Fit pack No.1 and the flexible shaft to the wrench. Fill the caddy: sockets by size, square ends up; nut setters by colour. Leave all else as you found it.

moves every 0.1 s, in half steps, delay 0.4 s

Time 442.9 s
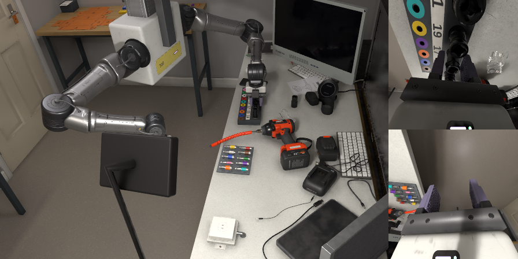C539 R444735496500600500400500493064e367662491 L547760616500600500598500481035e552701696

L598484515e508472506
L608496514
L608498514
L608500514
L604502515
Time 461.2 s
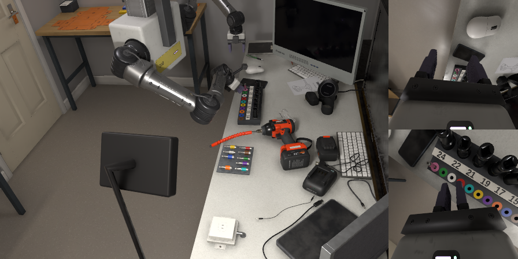C539 R531755640549580533548507412015e487712546 L534735713500600500598500481063e488648767

R495502400494514534500
R494502401494514534500
R494502401492514535500
R494500401492514535500
R494500401494514534500e482476463
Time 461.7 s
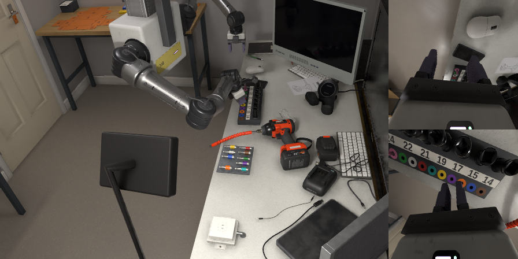C539 R530756614526594524532515406015e483705529 L534735713500600500598500481063e488648767

R494500401494514534500e485474466
R495500403492514535500
R495500403492514535500
R495498403494514534500
R495498403494514534500
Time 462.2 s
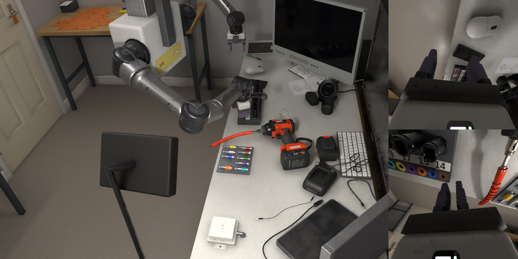C539 R528756587498599517514517402015e477699517 L534735713500600500598500481063e488648767

R494498401494512534500
R495498403494512534500
R495498403492514535500
R496498407492514535500
R495508421493512529500
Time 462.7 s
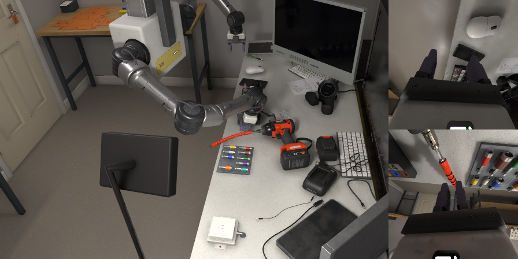C539 R526756561469594514496513401015e473695511 L534735713500600500598500481063e488648767

R496520439495510525500
R496532464495508519500e521510529
R499534486496504514500
R500522497498502507500
hold
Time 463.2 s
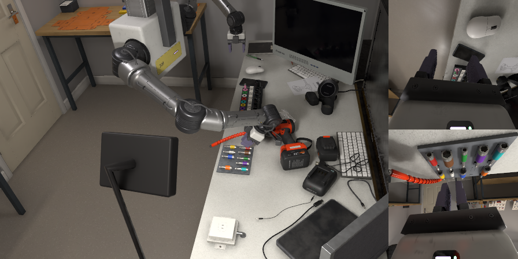C539 R525755536443581515481505402015e475694512 L534735713500600500598500481063e488648767

hold
hold
R501512502
R500522500
R498528501498500501500
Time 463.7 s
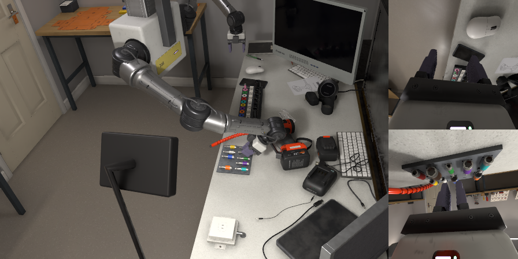C539 R524761531435574516477501403015e479696518 L534735713500600500598500481063e488648767

R500526500
R502522499
R502516499
R500510500
hold
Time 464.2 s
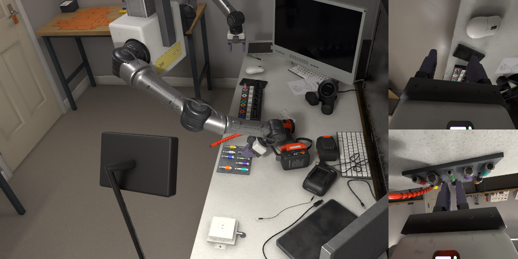C539 R524765531435574516477500403015e479699520 L534735713500600500598500481063e488648767

hold
R500500500500500500485
hold
hold
hold
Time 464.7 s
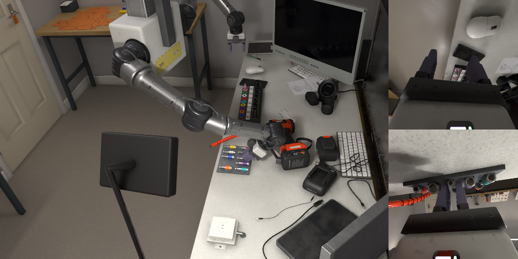C539 R524769531435574515477500403015e480701523 L534735713500600500598500481063e488648767

hold
hold
R500478500
R501454504499498496500
R504432515503494485500
R505426535507488474500
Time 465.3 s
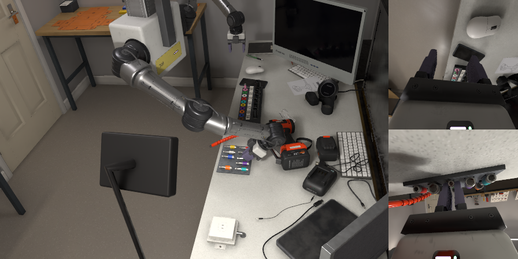C539 R524769531435574515477500403010e480701523 L534735713500600500598500481063e488648767

R506436560507486468500e475460454
R508456585506486466500e485472473
R508480597506486466500e495492491
R509494602509486467500e500506503
R507502603509486467500e506512511
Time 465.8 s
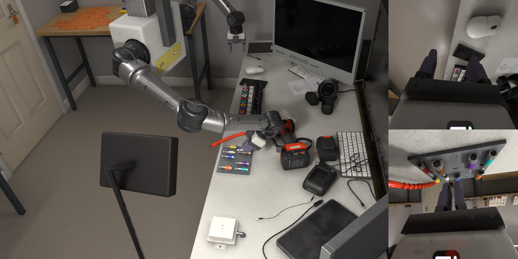C539 R525756534442581513482503402010e475694513 L534735713500600500598500481063e488648767

R510504603508486465500e509512514
R510502603508486465500
R510502603508486465500
R510502603508486465500
R509502605508486465500
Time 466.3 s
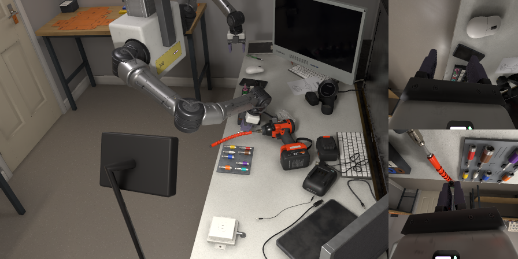C539 R527751559468594513497512401010e474691511 L534735713500600500598500481063e488648767

R509500602508486465500
R509500602508486465500e524516542
R509498605506486466500e527512545
R509498605506486466500
R509498605508486465500
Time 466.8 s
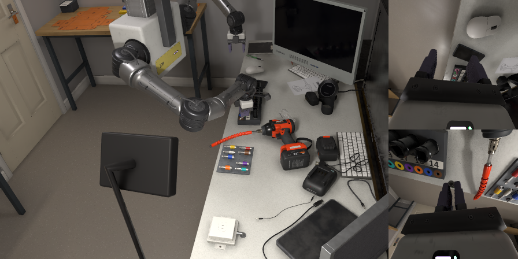C539 R530751587498599517515517403010e478696517 L534735713500600500598500481063e488648767

R507498603508486465500
R507498603506486464500
R509498605506486464500
R509496605506486466500e518522568
R508498600506486466500e515520568
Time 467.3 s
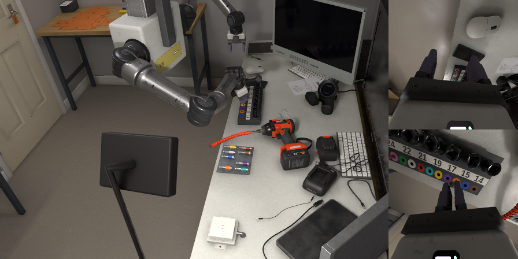C539 R532751615526593524533515407010e485701530 L534735713500600500598500481063e488648767

R507504587506486469500
R503516570505488475500
R504526546503492479500
R502532524503494485500
R500532510502496490500
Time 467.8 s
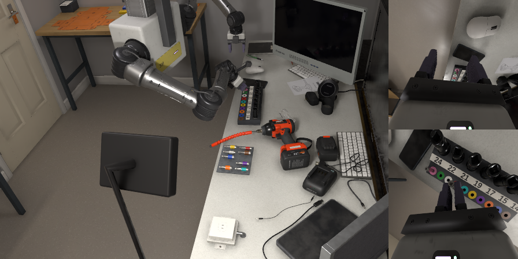C539 R534750643551579534549506413010e490708549 L534735713500600500598500481063e488648767

R500532503501498494500
R500520500
hold
R502500499500500500500
hold
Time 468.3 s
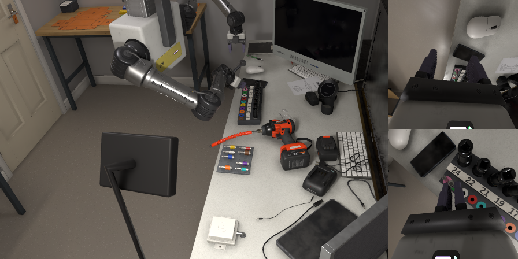C539 R535757655561568541556500417010e488716557 L534735713500600500598500481063e488648767

R500502500
R500504500502500499500
R500508500
R502512499e500498500
R502512499e501498502
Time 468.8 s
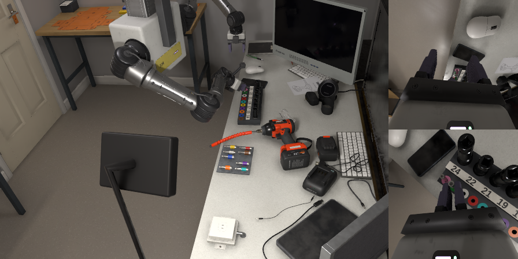C539 R535759655561567541556499417010e487717557 L534735713500600500598500481063e488648767

R501510502
R500512500
R500512500
R500510500
R500506500
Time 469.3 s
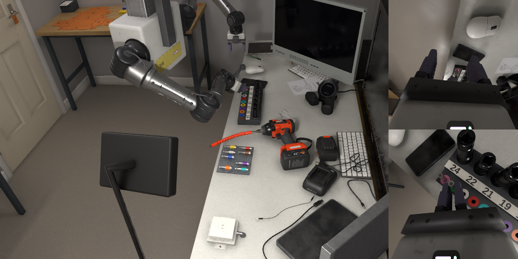C539 R536762655562567542556500417010e486718557 L534735713500600500598500481063e488648767

R500504500500498500510
R500502500500498500506
hold
hold
hold
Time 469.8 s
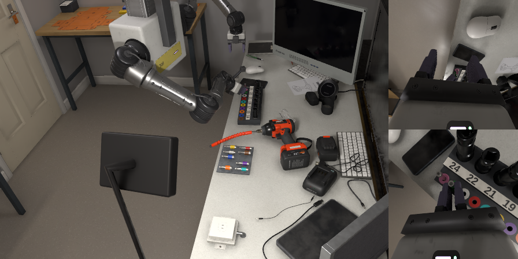C539 R536764655562567542556500417010e485719558 L534735713500600500598500481063e488648767

hold
R500500500
hold
hold
hold
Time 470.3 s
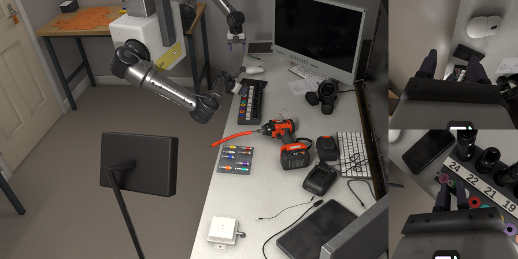C539 R536765655561567542557500418016e485719558 L534735713500600500598500481063e488648767

hold
hold
hold
R487492490
R475480482
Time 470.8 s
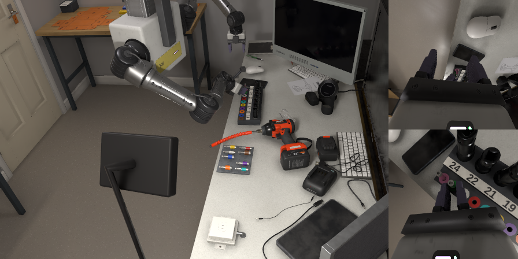C539 R536765655561567542557500418016e485719558 L534735713500600500598500481063e488648767

R473466480
R480458483500502503500
R487462472499504508500e510474471
R490476456497508518500
R489490434495510528500
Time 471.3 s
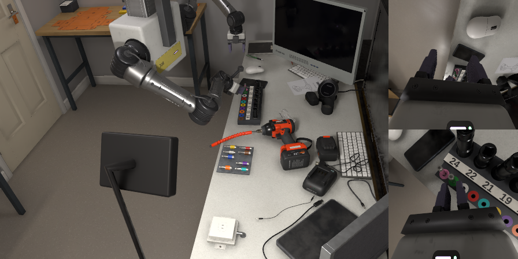C539 R532762652561567542557500418016e485719555 L534735713500600500598500481063e488648767

R486500418494512534500
R486504411492514535500e493468438
R486504411492516535500e491466440
R486504411494516536500e488468442
R483504410494514536500
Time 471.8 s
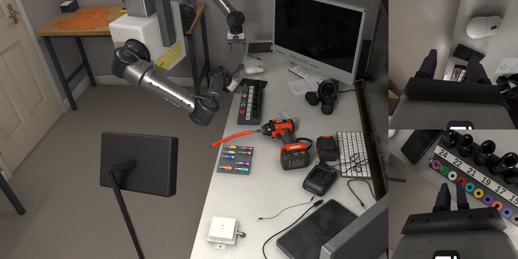C539 R528755640553577537551506414016e486713546 L534735713500600500598500481063e488648767

R483502410492514535500
R484502412492514535500
R486502411494514536500
R484502412494516536500
R483502410494516536500e480474460
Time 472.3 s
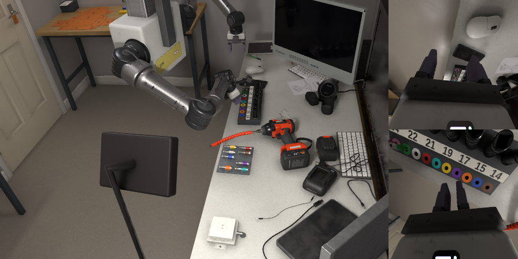C539 R524756616529592526535515408016e483705530 L534735713500600500598500481063e488648767

R483502410494514536500
R484500412492514535500
R483500413491514536500
R483500413492514538500
R484500412494514536500
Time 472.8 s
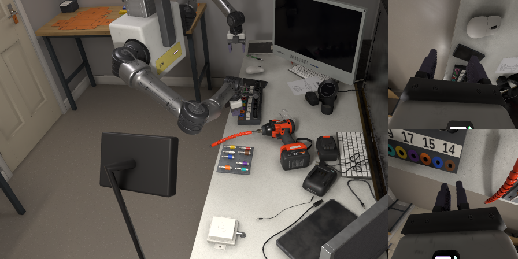C539 R520756592500598518516518403016e477699517 L534735713500600500598500481063e488648767

R484498412492514535500
R483498413492514535500
R483498413492514535500
R484498415492514535500e494488489
R486506423494514534500e499492496
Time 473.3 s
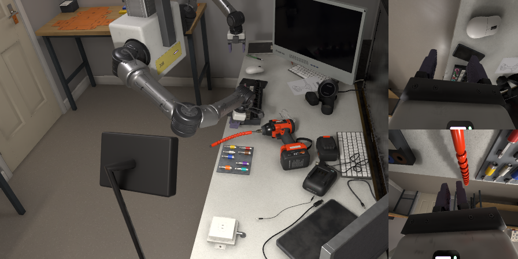C539 R515756569470594514498514401016e471695509 L534735713500600500598500481063e488648767

R489518436494512531500
R491530461495510525500
R494534484495508519500
R497524497
hold
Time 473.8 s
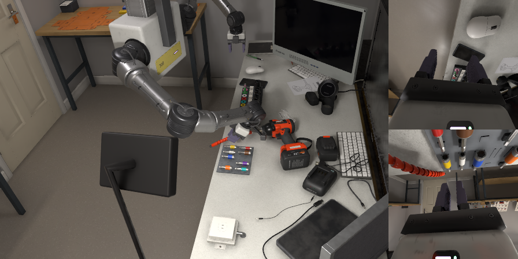C539 R511756546443581515482505402016e468692505 L534735713500600500598500481063e488648767

hold
hold
R500510500
R500522500
R500526500
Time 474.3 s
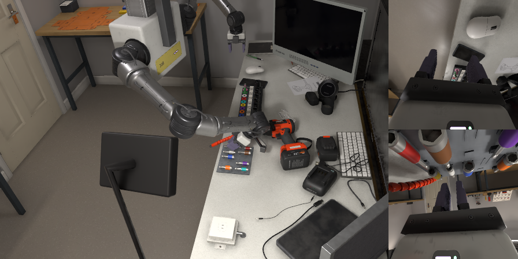C539 R510762543435574516477500403016e469696508 L534735713500600500598500481063e488648767

R502524499
R502520499
R500516500
hold
hold
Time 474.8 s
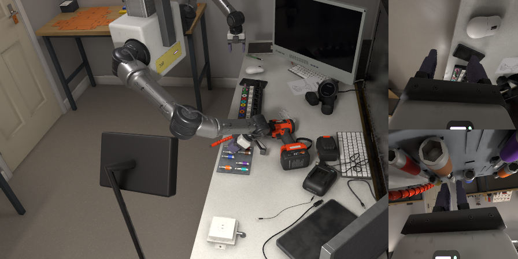C539 R510766543435574516477500403016e470698510 L534735713500600500598500481063e488648767

R500500500500500500484
hold
R500502500
hold
hold
hold
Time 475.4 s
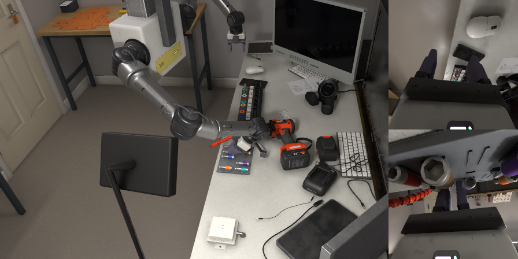C539 R510769543435574516477500403016e470700511 L534735713500600500598500481063e488648767

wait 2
R498480501
R501456504497500497500
R507438518499496486500
R509436536501494473500e490458472
R514452558500492466500
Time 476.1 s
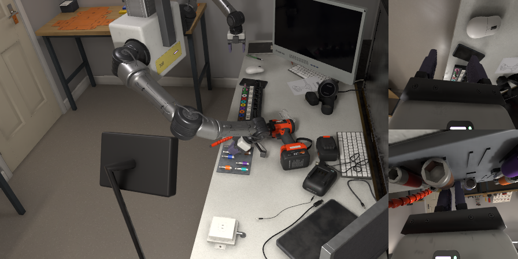C539 R510769543435574516477500403011e470700511 L534735713500600500598500481063e488648767

R518472576499492464500
R519490588500492466500
R520498590501494463500
R519502588501494463500
R520502587501492463500e526504525
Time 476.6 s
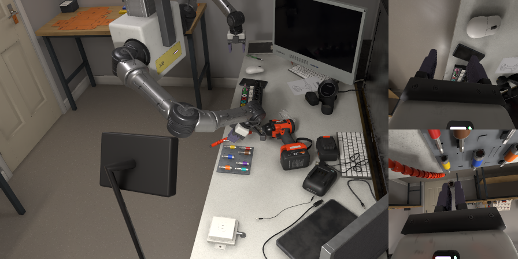C539 R512755550449585512481503402011e468692505 L534735713500600500598500481063e488647767

R521502589499492464500
R521500589499492464500
R520500590502492465500
R520500590501492463500
R520500590499492464500
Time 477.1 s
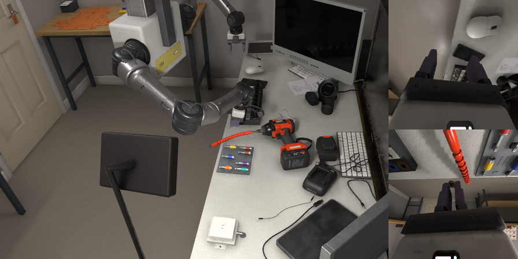C539 R517755574479597509490507401011e473693510 L534735713500600500598500481063e488648767

R520500590499492464500
R519498588501492463500e532512557
R520498587501492463500e531512560
R521498589499492464500e530516564
R520498590499494464500e526520569
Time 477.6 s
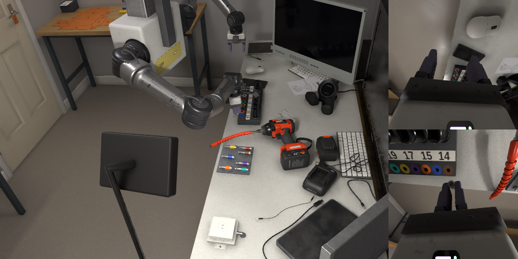C539 R523755598511599508500508400011e481696522 L534735713500600500598500481063e488648767

R520496590501492463500e523518572
R519496588501492463500e519520573
R519496588499492464500e517518577
R517496587499492464500e513518575
R515504571500494469500e507518565
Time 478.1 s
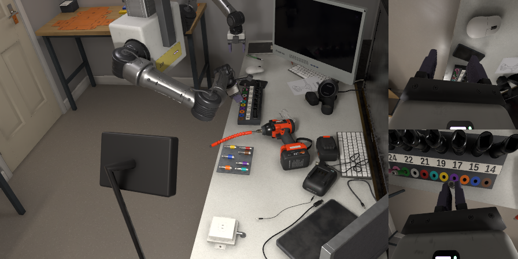C539 R528754622542590510510506401011e490701539 L534735713500600500598500481063e488648767

R511514551501496476500e501518548
R506524529500496484500
R503528513
R501518502500500497500
hold
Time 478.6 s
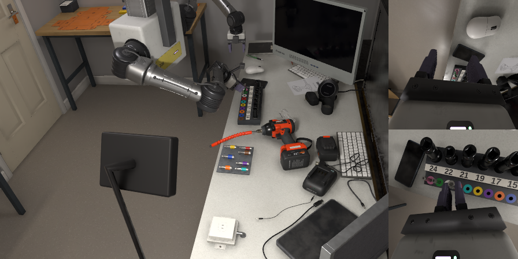C539 R533754644568572513518501402011e494705558 L534735713500600500598500481063e488648767

hold
hold
R500500500
R500506500
R500510500
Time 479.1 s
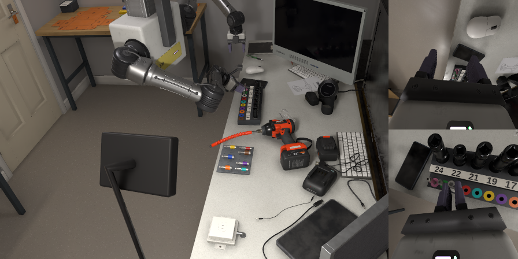C539 R534758648573567515519500402011e492709563 L534735713500600500598500481063e488648767

R500512500
R500512500
R500512500
R500512500
R500512500
R500510500
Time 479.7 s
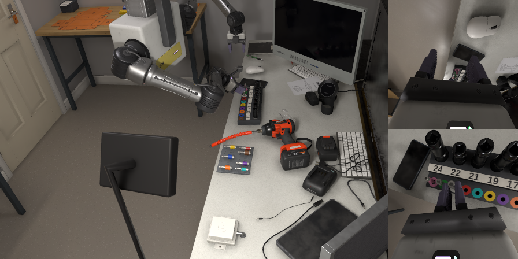C539 R534760648573567514519500402011e492710563 L534735713500600500598500481063e488648767

R500508500
R500504500500498500510
R500502500500498500507
R500502500
hold
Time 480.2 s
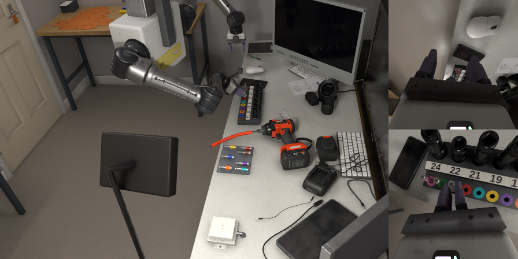C539 R534763648573567514519500402011e491712563 L534735713500600500598500481063e488648767

hold
hold
hold
R485492497e503494497
R471482493
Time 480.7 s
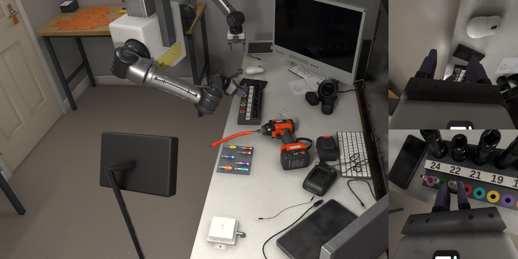C539 R534764648573567515520500402018e491712563 L534735713500600500598500481063e488648767

R468468493
R477460491498502501500
R488464482498502507500
R498474466500504516500e506476466
R504488442501506523500e501474448
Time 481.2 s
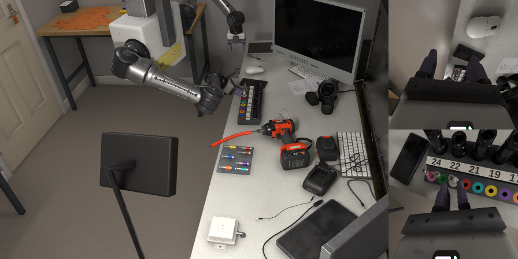C539 R530762648573567515520500402018e491711562 L534735713500600500598500481063e488648767

R503498425500506531500e495476434
R501504416501508536500e490478428
R501504416501508536500e487478431
R504504417501508536500e485476435
R504504417502508537500e483474439
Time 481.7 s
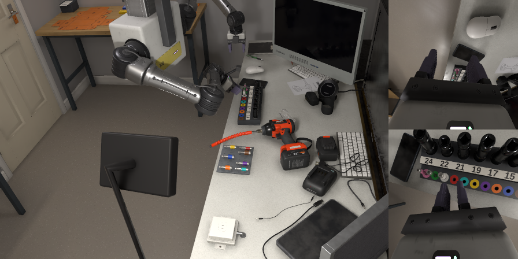C539 R528755638564576512517502401018e492706554 L534735713500600500598500481063e488648767

R502502415499508537500
R501502416499508537500
R499502418499508537500
R499502418501508536500
R501500416501508536500
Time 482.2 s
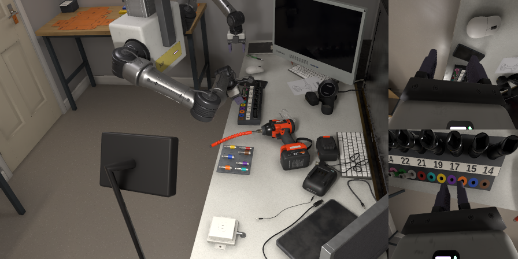C539 R528756615536593510508508401018e488700535 L534735713500600500598500481063e488648767

R501500416501508536500
R501500416499508537500
R499500418499508537500e489484478
R501500419501508536500
R501498416501508536500
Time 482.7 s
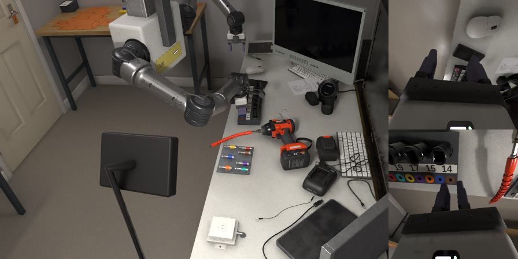C539 R528756593504600509498509400018e483695523 L534735713500600500598500481063e488648767

R501498416499506537500
R502498418499506537500
R502496418501508536500
R502498421501508536500
R501508429500508534500
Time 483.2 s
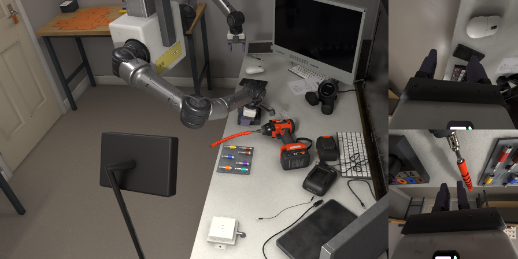C539 R528756571471595510488507401018e479692517 L534735713500600500598500481063e488648767

R501520445499506530500
R499530467498504523500
R497532487498502517500
R497522497499502511500
hold
